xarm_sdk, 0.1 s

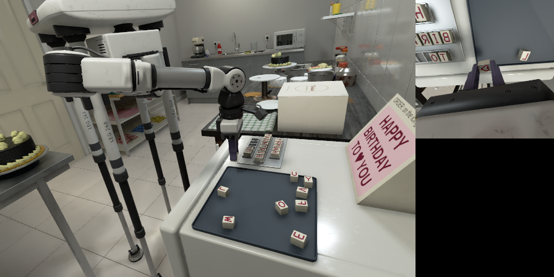R 603 38 76, -1 -1 -100, 50 -86 0, 25. Base. Camera 989 -406 409, -68 60 -42, 70 70 -12
arm.set_servo_cartesian([603.4, 37.6, 76.1, 179.7, 0.9, 30.2])
arm.set_gripper_position(194)
base.move(0.0, 0.0, 0.0)

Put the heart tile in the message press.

arm.set_servo_cartesian([589.7, 82.0, 74.1, 180.2, 0.4, 54.7])
arm.set_gripper_position(148)
